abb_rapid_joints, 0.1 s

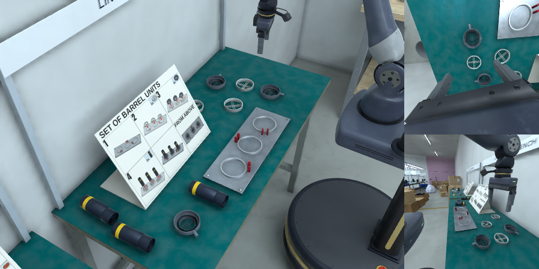R joints 4 37 75 0 68 -18, 554 -34 228, 0 0 -100, -24 97 0, 100. Torso joints 544. Base. Camera 1 1272 1069, 39 -61 -69, -84 -54 -1
MoveAbsJ [4.0,37.1,75.3,0.0,67.8,-18.0], vmax, fine, tool0;
g_MoveTo 100.5;
Set_torso [543.7];
Set_base [0.0,0.0,0.0];

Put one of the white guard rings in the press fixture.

MoveAbsJ [3.3,43.4,71.3,-0.1,64.9,-26.2], vmax, fine, tool0;
g_MoveTo 95.5;
